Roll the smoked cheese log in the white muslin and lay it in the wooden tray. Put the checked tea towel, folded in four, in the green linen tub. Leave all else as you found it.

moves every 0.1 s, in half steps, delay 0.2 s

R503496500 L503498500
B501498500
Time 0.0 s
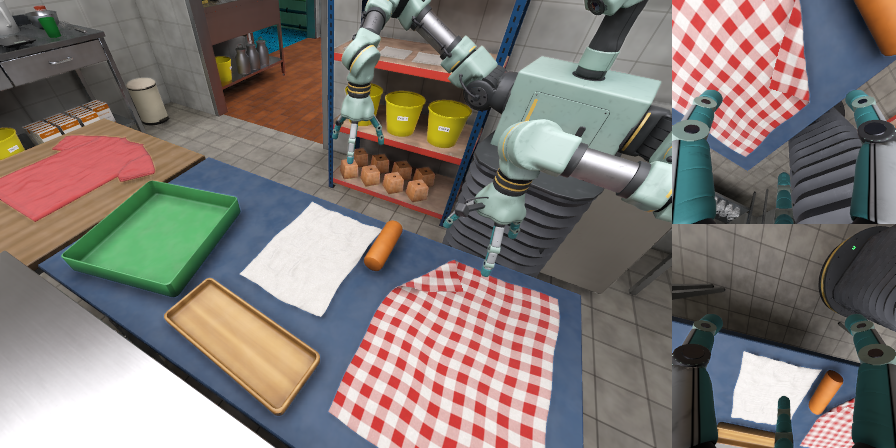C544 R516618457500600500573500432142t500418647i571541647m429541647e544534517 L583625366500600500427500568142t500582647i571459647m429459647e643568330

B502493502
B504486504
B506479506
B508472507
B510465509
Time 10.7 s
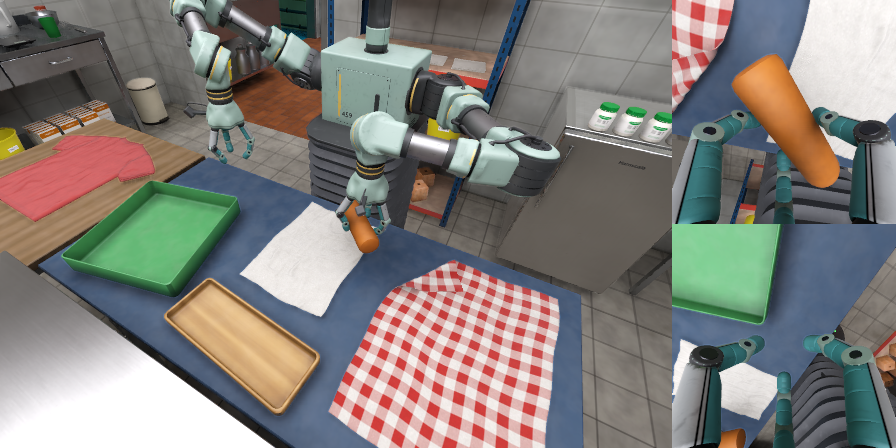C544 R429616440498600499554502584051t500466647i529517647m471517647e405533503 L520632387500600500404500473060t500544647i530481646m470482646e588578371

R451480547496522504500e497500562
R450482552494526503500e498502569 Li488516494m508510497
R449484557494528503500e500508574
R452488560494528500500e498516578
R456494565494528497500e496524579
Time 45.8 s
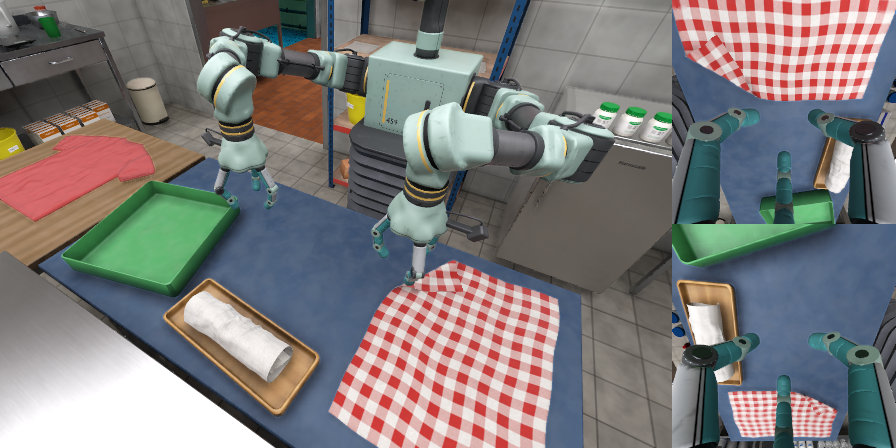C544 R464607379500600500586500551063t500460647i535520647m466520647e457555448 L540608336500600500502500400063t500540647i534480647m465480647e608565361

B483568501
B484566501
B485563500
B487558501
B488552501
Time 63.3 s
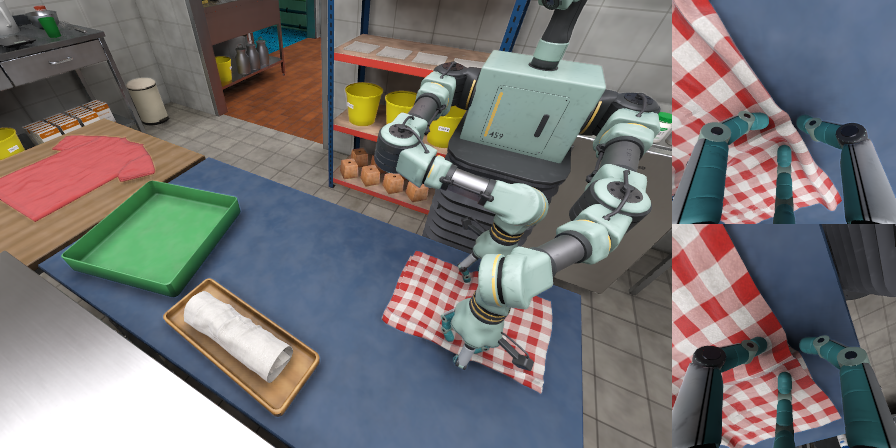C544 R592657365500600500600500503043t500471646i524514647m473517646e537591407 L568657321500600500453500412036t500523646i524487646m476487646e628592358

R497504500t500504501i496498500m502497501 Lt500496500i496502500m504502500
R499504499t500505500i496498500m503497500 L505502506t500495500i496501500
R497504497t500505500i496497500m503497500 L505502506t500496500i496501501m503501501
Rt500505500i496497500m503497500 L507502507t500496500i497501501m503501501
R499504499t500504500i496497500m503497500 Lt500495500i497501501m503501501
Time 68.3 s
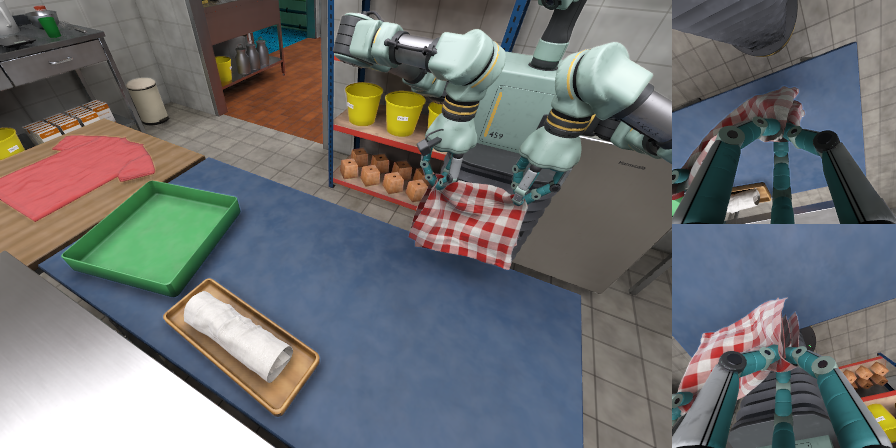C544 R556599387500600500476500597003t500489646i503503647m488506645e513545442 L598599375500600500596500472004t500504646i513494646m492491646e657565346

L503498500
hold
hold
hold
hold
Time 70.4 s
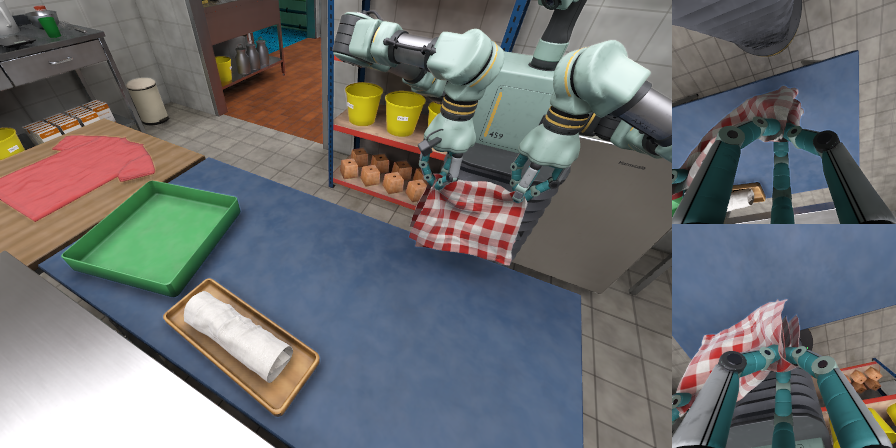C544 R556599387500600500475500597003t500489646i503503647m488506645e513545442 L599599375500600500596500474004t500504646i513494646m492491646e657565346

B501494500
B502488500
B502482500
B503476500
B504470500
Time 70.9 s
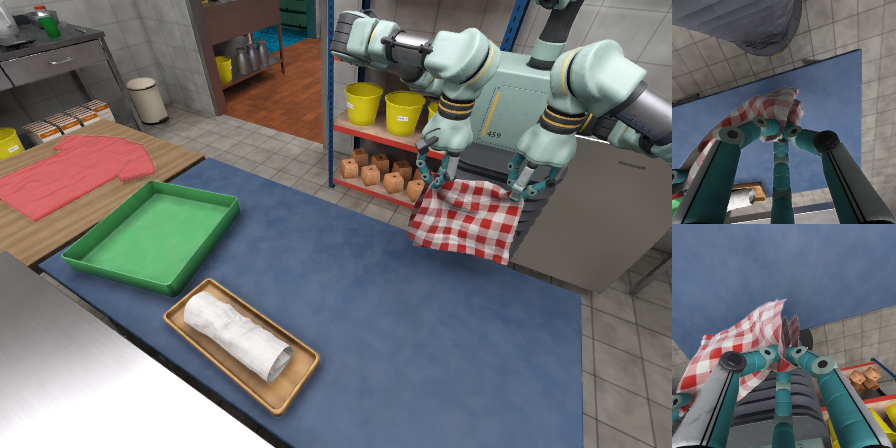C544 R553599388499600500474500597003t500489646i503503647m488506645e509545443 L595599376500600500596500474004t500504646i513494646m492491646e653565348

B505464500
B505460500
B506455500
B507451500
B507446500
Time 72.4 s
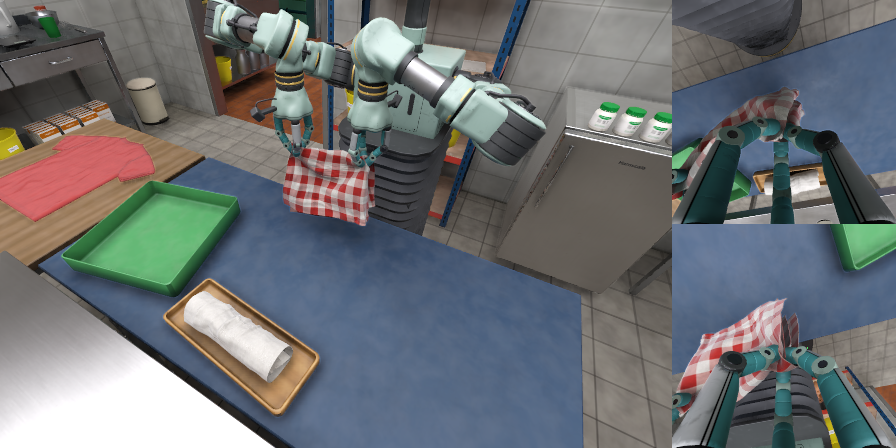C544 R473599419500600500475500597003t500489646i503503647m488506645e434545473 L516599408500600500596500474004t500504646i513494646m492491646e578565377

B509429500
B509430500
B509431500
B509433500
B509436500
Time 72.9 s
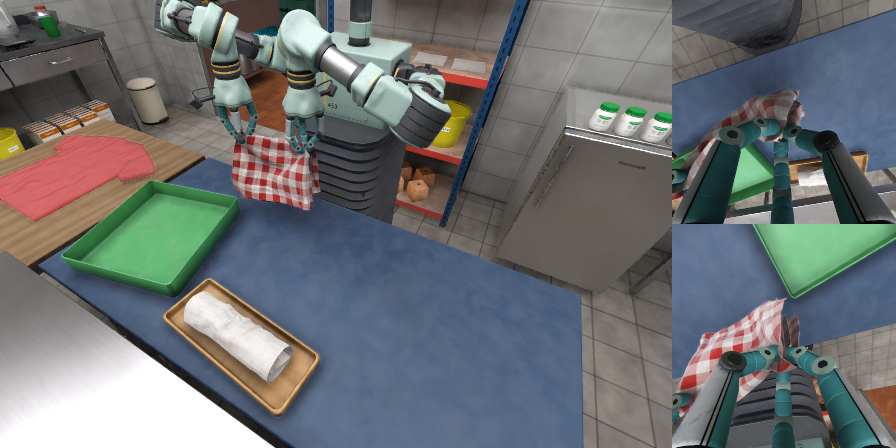C544 R437599433500600500475500597003t500489646i503503647m488506645e398545487 L480599422500600500596500474004t500504646i513494646m492491646e541565391

B508439500
B508443500
B507446499
B507451499
B506455500
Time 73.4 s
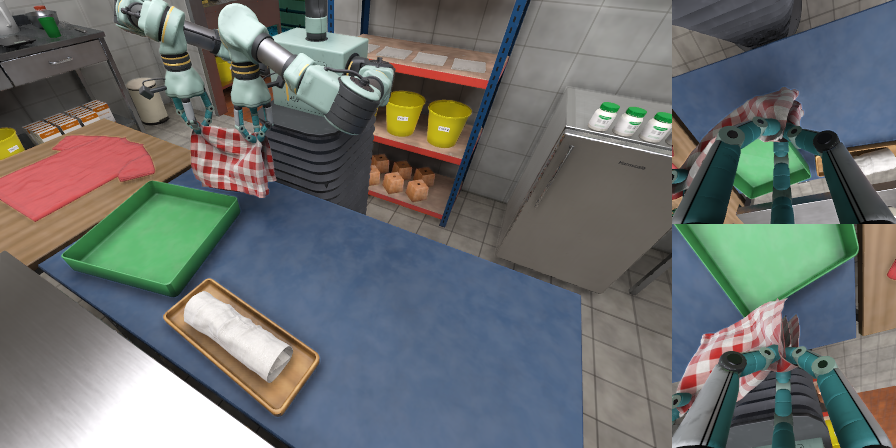C544 R406599445500600500475500597003t500489646i503503647m488506645e367545499 L449599434500600500596500473004t500504646i513494646m492491646e510565403

B505460500
B504465500
B504471500
B503477500
B503482500
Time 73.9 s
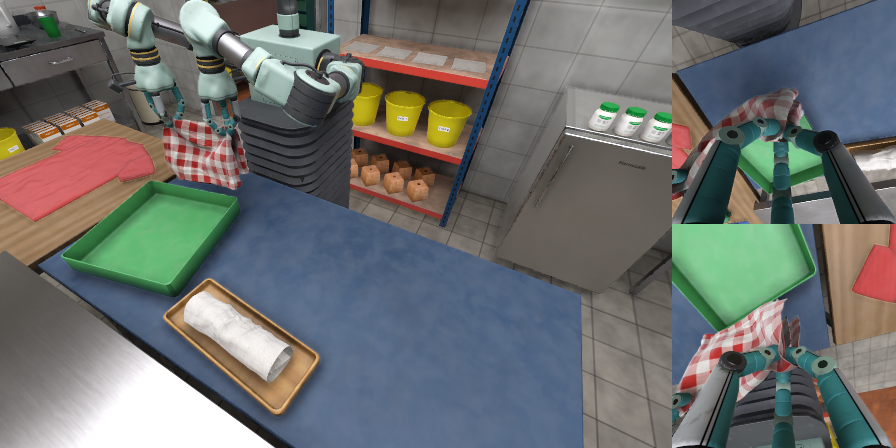C544 R386599453500600500475500597003t500489646i503503647m488506645e345545508 L428599442500600500596500473004t500504646i513494646m492491646e488565412

B502488500
B501494500
hold
hold
hold
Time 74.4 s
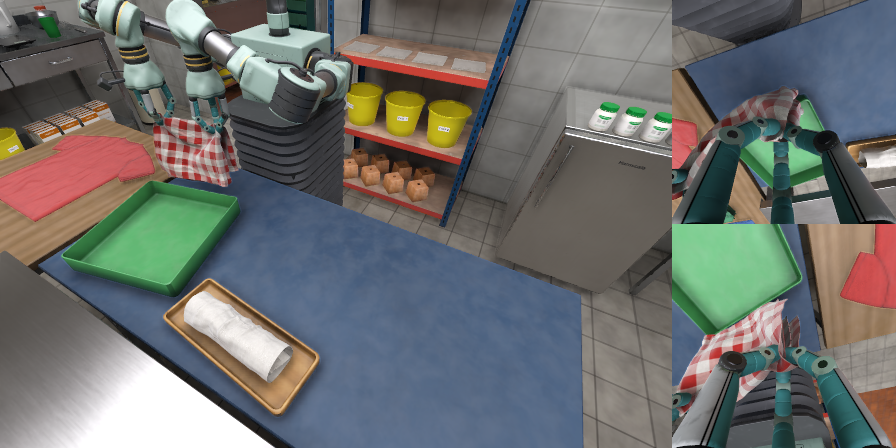C544 R379599455500600500475500597003t500489646i503503647m488506645e337545511 L422599444500600500596500473004t500504646i513494646m492491646e481565415

hold
hold
hold
hold
hold
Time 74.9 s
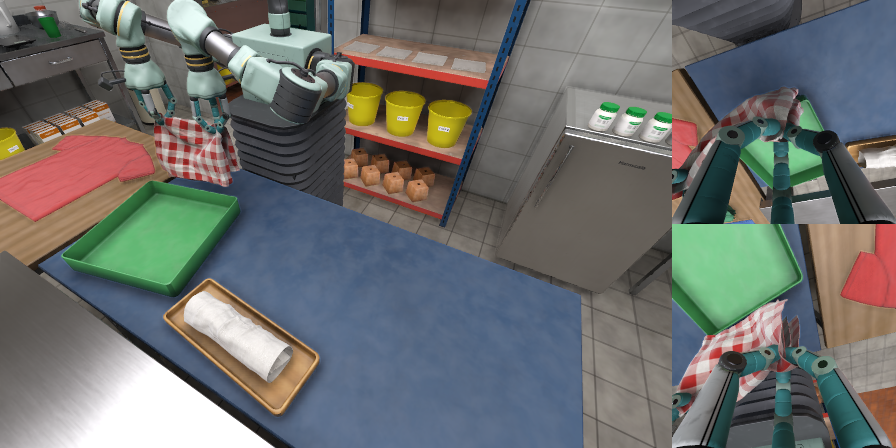C544 R380599455500600500475500597003t500489646i503503647m488506645e337545511 L422599444500600500596500473004t500504646i513494646m492491646e480565415

hold
hold
hold
hold
hold
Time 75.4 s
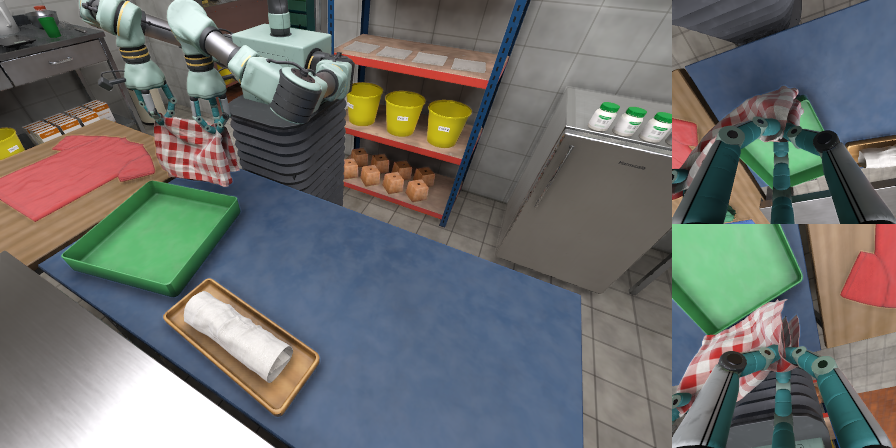C544 R380599455500600500475500597003t500489646i503503647m488506645e337545511 L422599444500600500596500473004t500504646i513494646m492491646e480565415

hold
hold
hold
hold
hold
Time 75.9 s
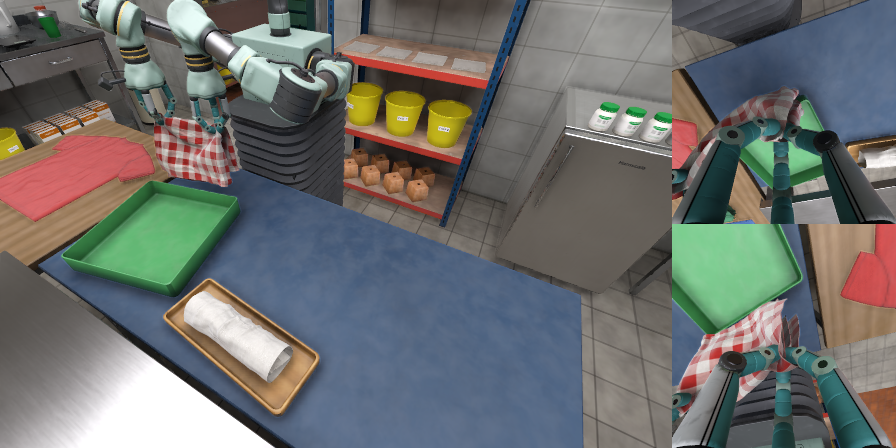C544 R380599455500600500475500597003t500489646i503503647m488506645e337545511 L422599444500600500596500473004t500504646i513494646m492491646e480565415

R490532495 L490532495
R479566489 L477564486
R468590480500502500500 L468588477
R466590472 L466588466500502500500
R467580452497502500500 L470578449497502500500
R470568432494500503500 L472568428494500503500
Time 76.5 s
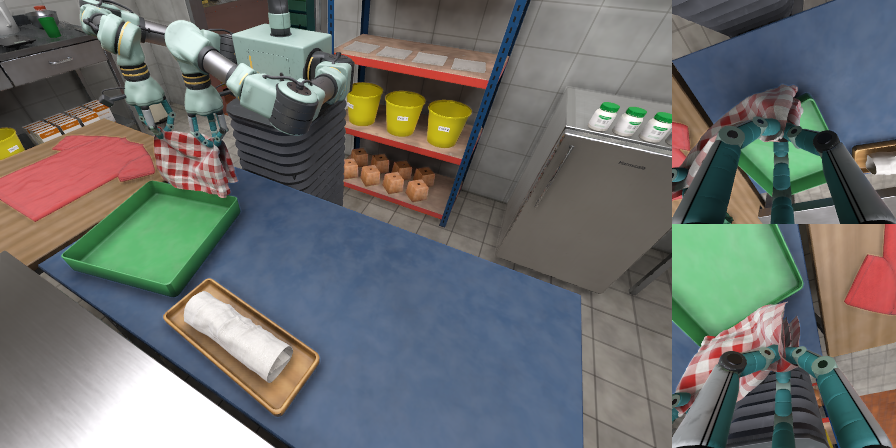C544 R375613452500600500476500597003t500489646i503503647m488506645e334554509 L417613440500600500596500473004t500504646i513494646m492491646e478574414

R474558412491500502500 L474558412493500504500
R475554404491500502500 L475556404493500504500
R473552400491500502500 L473554400491500502500
R472552401491500502500 L473552400490500504500
R475552404490500504500 L473552403490500504500
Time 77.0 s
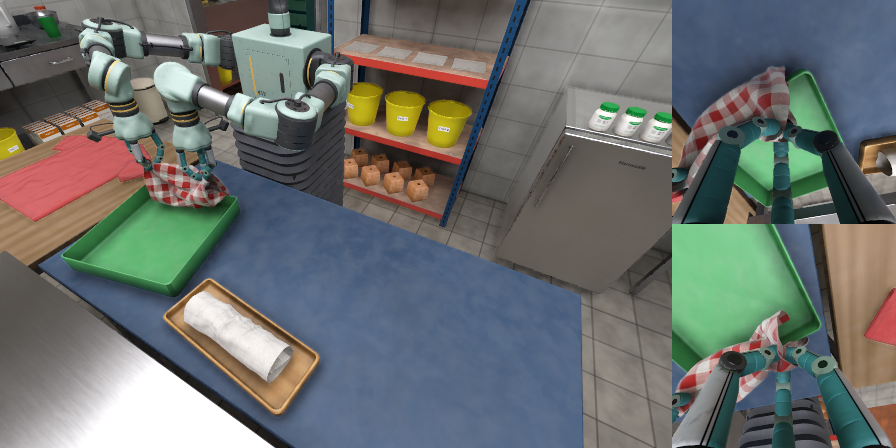C544 R368627433499600496476504597003t500489646i503503647m488506645e338563499 L410627421499600496596500473004t500504646i513494646m492491646e479581413

R476552405490500504500 L474552407490500504500
R476550408487500504500 L476550408487500504500
R476550411487500504500 L477550410487500504500
R477550413487500504500 L477550413487500504500
R480548416488500505500 L475548417490500504500
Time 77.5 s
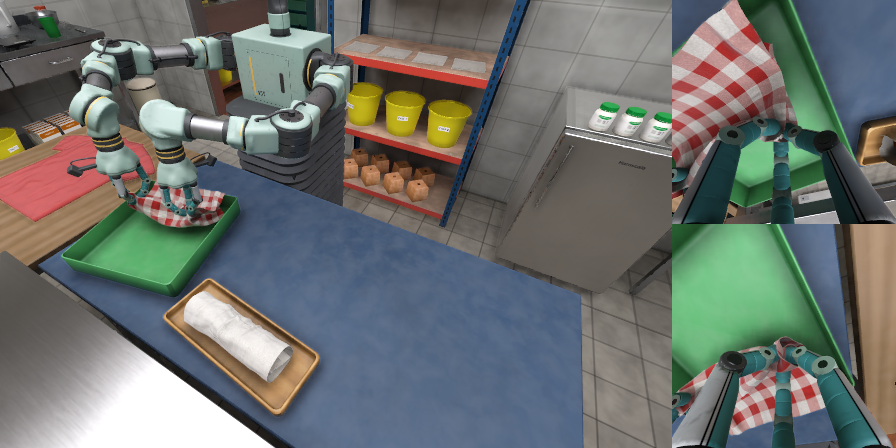C544 R362640411497599488476511596003t500489646i504504647m488506645e347573486 L404640399497599488596500473004t500504646i513494646m492491646e476587414

R482542427490500504500 L481544428490500504500
R484536441491500502500 L484536441491500502500
R488528457493500501500 L488528457
R493524469 L489522467496500501500
R494522473496500501500 L491520473496500501500
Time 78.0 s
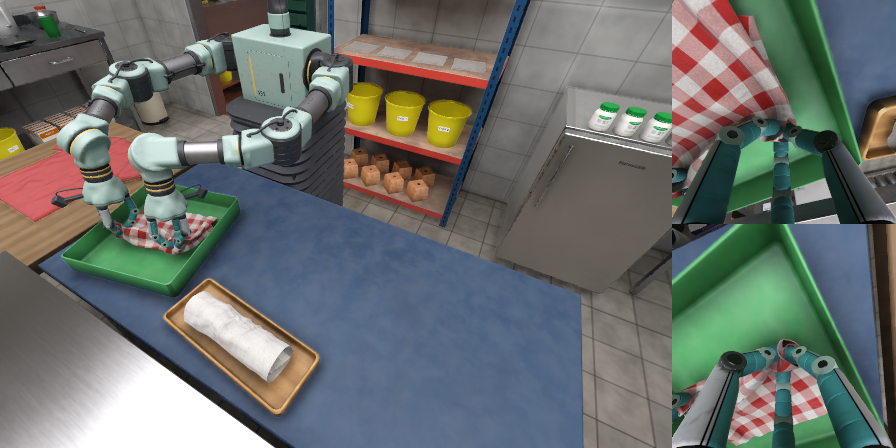C544 R357649395495598483475516596003t500489646i504504647m488506645e358582477 L400649383495598482596500473004t500504646i513494646m492491646e470592416

R497520476i483489488 L491520476i486507492m514512490
R502514485497500503500t500507496i490493492m509496495 L492514485t500494495i490505494m509509493
R507504493t500498499i503500497m501500499 L492506494t500506499i498500499m499504498
R510498502t500491500i513506499m496503501 L493498501499500501500t500515500i504496501m492499500
R508492506t500491501i514506500m494504502 L494492505t500515501i505495502m491497501
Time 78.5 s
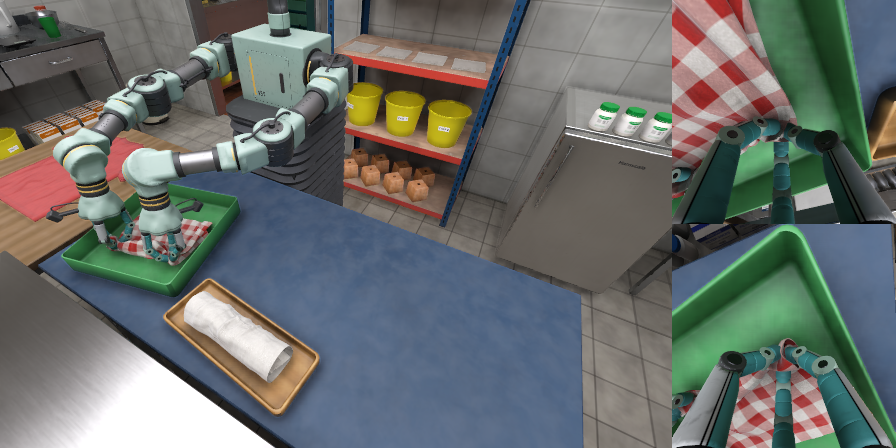C544 R356654388494598480475518595005t500489646i504504647m488507645e373589470 L397654377495598481596500472005t500506646i513495645m491493646e464595419

R508470512t500492501i512506501 L498470510t500512501i506495502m492496502
R506444519i507504501m496503501 L502444514t500505501i505496501m495498501
R506424527500500500500t500489500i510506500m491505500 L508426517t500509500i510494500m491495500
R506418533501500499500t500482500i515509500m484509500 L512420525501500499500t500516500i515491500m485491500
R507418543506500497500t500476500i521512500m479512500 L518420538506500497500t500523500i520489500m479488500
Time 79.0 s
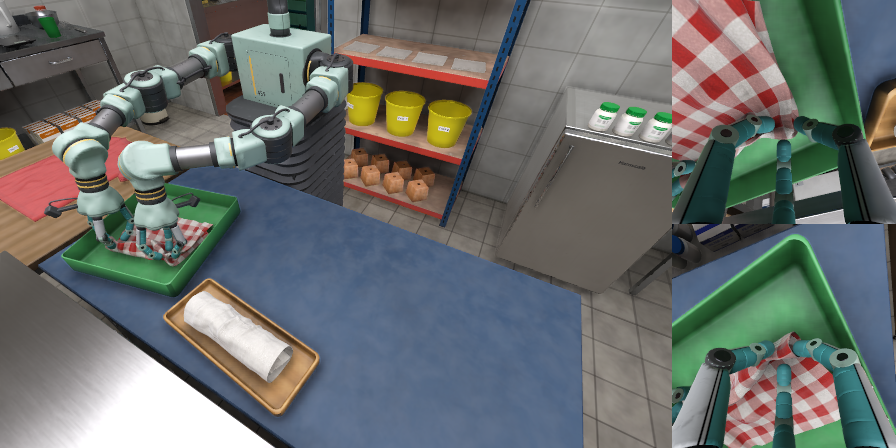C544 R357649389494598480475518595027t500478646i519511646m482511647e370586471 L396648378494598480596500472027t500522647i519489647m482490647e464592419

R507420556510500496500t500477500i521512500m478512500 L525420548511500498500t500524500i521488500m478487500
R506422565514500495500 L530420557516500496500
R505422571517500495500m492505500 L533420559516500496500
R505420574517500495500 L534420564517500495500
R507420575517500495500 L535422565517500495500e516460496
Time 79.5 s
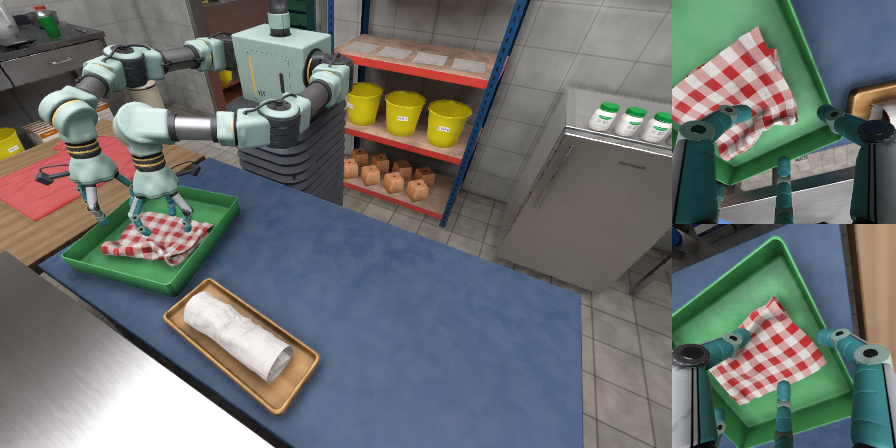C544 R358631399496599486475513596086t500448647i544525647m456525647e358572478 L401631387496599486596500472086t500552647i544475647m456475647e470581416

R505420574517500495500 L534422564517500495500
R505426568517500495500 L533426559514500495500
R504448548 L524448541510500496500
L512474522506500497500
R502494509
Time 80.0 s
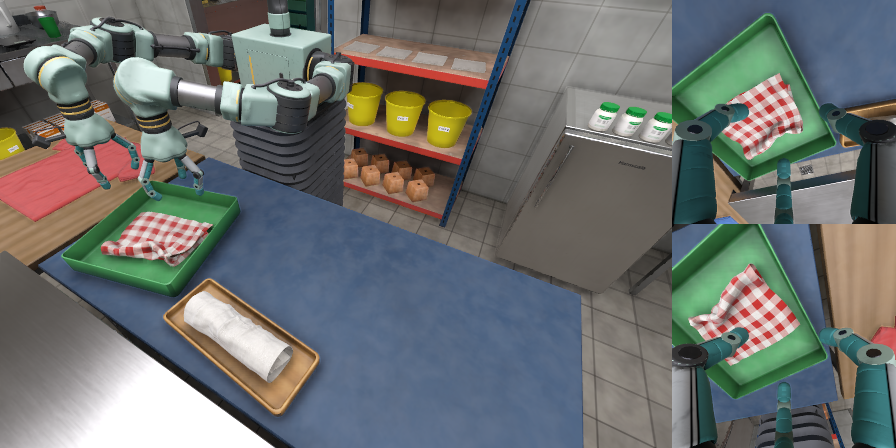C544 R359614415499600499476501597089t500447646i545526646m455527647e352558486 L408614401499600498596500472089t500553647i546473647m454473647e476571415

hold
hold
hold
hold
hold
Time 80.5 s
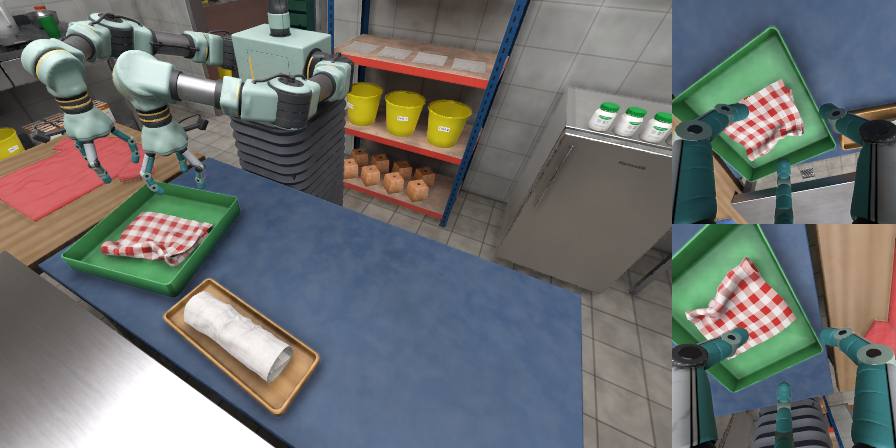C544 R360613417500600500476500597089t500447646i545526646m455527647e352556487 L409613403500600500596500472089t500553647i546473647m454473647e476569415

hold
hold
hold
hold
hold
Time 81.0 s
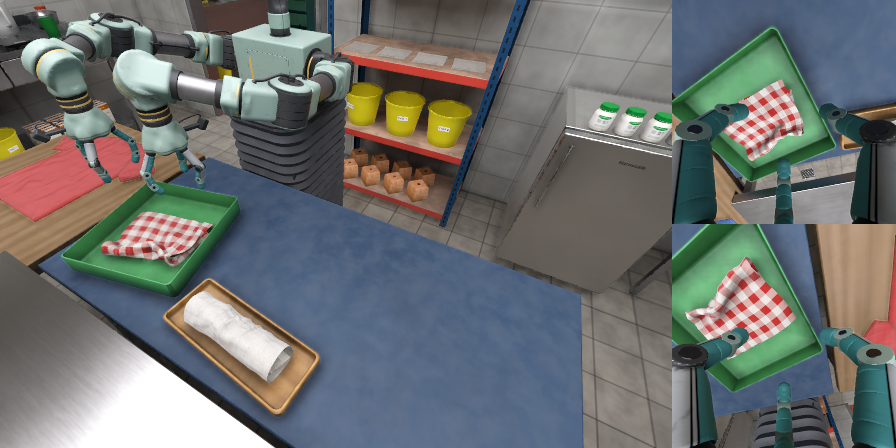C544 R360612417500600500476500597089t500447646i545526646m455527647e352556487 L409612403500600500596500472089t500553647i546473647m454473647e476569415

hold
hold
hold
hold
hold
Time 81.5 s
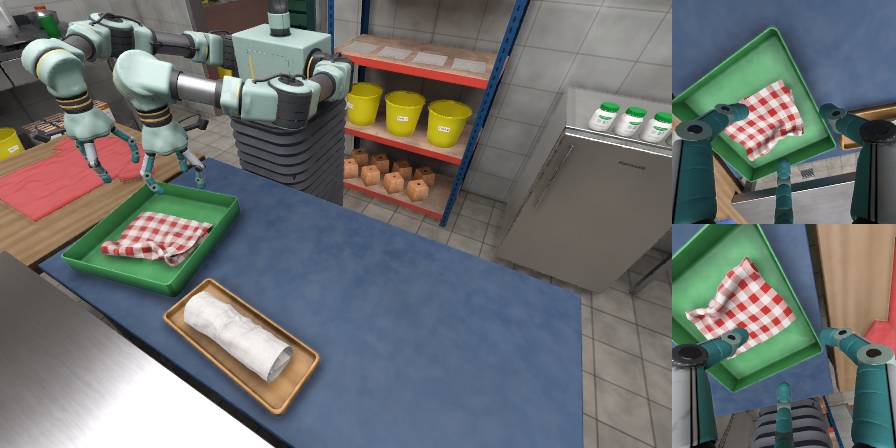C544 R360612417500600500476500597089t500447646i545526646m455527647e352556487 L409612403500600500596500472089t500553647i546473647m454473647e476569415

done
